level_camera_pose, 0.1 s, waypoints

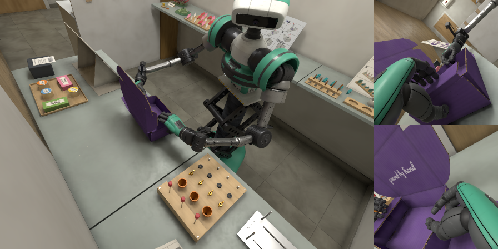R -171 692 798, 58 28 -76, -79 -3 -61, 2, tips 19 34 123, 17 58 124, 6 44 67, -10 41 59, -22 41 54. L -30 681 622, -54 74 41, 46 66 -59, 54, tips 15 -13 124, 21 -82 125, 4 -82 125, -13 -83 121, -27 -84 110. Base. Camera 1574, 8 73 68, 99 -11 0
R457673450558528424421497439002t500500500i500500500m500500500r500500500l500500500 L493670406446574541546566441054t500500500i500500500m500500500r500500500l500500500 B500500500

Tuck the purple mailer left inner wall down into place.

R458675449559529425422498438013t496494501i498508502m500500503r500499504l501499502 L492671405446574541546566441053t501497500i500501500
